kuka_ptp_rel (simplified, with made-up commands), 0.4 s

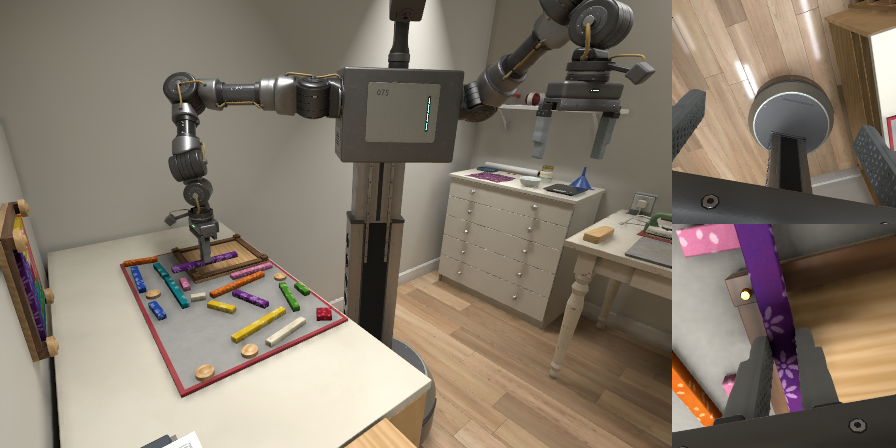R joints 72 101 -126 112 -38 -15 -28, 162 -595 73, 0 0 -100, -86 -52 0, 19. L joints 129 12 -127 79 -71 43 151, 589 183 469, 0 0 -100, 0 -100 0, 110. Torso joints 858. Base. Camera 1197 -325 562, -93 12 -35, 12 99 3

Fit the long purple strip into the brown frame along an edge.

R: PTP_REL {A1 -10.46, A2 -2.26, A3 -1.27, A4 8.36, A5 11.26, A6 -10.36, A7 1.83}
R: GRIP(0.0)
L: PTP_REL {A1 -0.32, A2 -0.06, A3 -0.02, A4 -0.06, A5 0.17, A6 -0.21, A7 0.11}
SET_torso({t1 2.4})
